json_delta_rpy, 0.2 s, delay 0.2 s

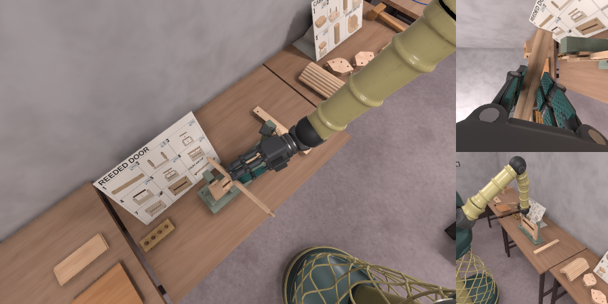R 730 -185 369, 60 75 -29, -38 -5 -93, 31. Base. Camera 660 -18 952, 19 -34 -92, -90 -44 -3

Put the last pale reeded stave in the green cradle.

{"arm": {"position": {"x": -6.8, "y": -7.1, "z": -0.6}, "rotation": {"roll": 12.2, "pitch": 8.8, "yaw": -4.8}, "grip": 0.00}}
